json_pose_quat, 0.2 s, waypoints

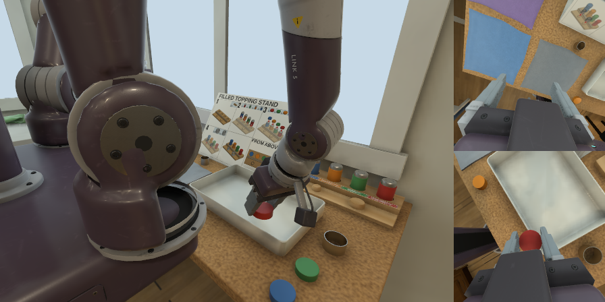R 313 -173 107, 16 47 -87, 93 -37 -2, 45. L 361 432 246, 8 2 -100, 18 -98 0, 94. Base. Camera -31 -401 393, 67 65 -37, 70 -71 2
{"right": {"position": [0.313, -0.173, 0.107], "rotation": [0.152, -0.801, -0.542, -0.205], "gripper": 0.045}, "left": {"position": [0.361, 0.432, 0.246], "rotation": [0.005, -0.995, -0.089, -0.043], "gripper": 0.094}, "base": [0.000, 0.000, 0.000]}

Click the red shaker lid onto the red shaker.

{"right": {"position": [0.347, -0.190, 0.110], "rotation": [0.132, -0.837, -0.485, -0.216], "gripper": 0.035}}
